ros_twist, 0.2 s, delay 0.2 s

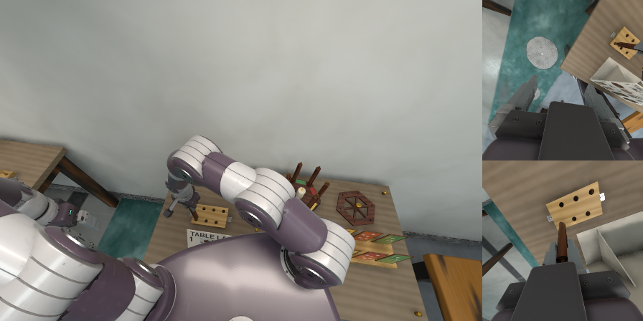R 376 128 192, 1 1 -100, -51 -86 -1, 21. L 280 421 406, -1 -1 -100, 0 -100 1, 94. Base. Camera 12 -11 1019, 55 -12 -83, -21 -98 0

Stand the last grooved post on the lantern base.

right_twist: {linear: {x: -0.015, y: -0.253, z: 0.017}, angular: {x: -0.02, y: -0.04, z: 0.91}}
right_gripper: {position: 0.000}
left_twist: {linear: {x: 0.001, y: -0.002, z: 0.001}, angular: {x: 0.00, y: 0.00, z: 0.00}}
left_gripper: {position: 0.094}
cmd_vel: {linear: {x: 0.000, y: 0.000}, angular: {z: 0.00}}
